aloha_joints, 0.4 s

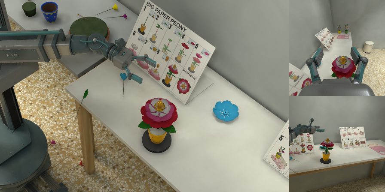R joints -39 101 29 34 -65 -31 -113, 671 370 369, 98 20 -6, 19 -98 -7, 80. Torso joints 577. Base. Camera 1472 -482 1710, -43 45 -79, 70 71 3
[-0.684, 1.755, 0.029, 0.034, -1.130, -0.540, -1.975, 0.83, 0.577, 0.000, 0.000, 0.000]

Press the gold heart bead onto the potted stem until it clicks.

[-0.694, 1.770, 0.026, 0.031, -1.132, -0.537, -1.972, 0.83, 0.577, 0.000, 0.000, 0.000]
